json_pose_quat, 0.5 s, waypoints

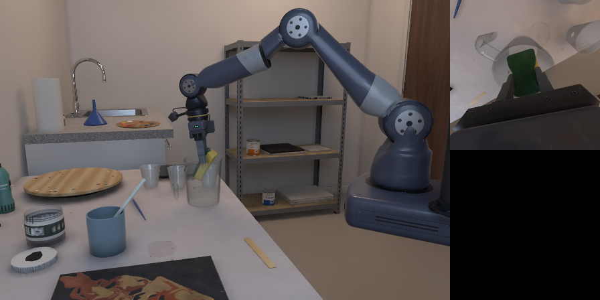R 597 147 147, -11 -5 -99, 45 -89 0, 44. Camera -12 1022 390, 51 -84 -20, -86 -52 -1
{"arm": {"position": [0.597, 0.147, 0.147], "rotation": [0.014, 0.971, 0.232, -0.058], "gripper": 0.044}}

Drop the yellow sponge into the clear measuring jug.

{"arm": {"position": [0.597, 0.147, 0.092], "rotation": [0.014, 0.971, 0.232, -0.056], "gripper": 0.042}}
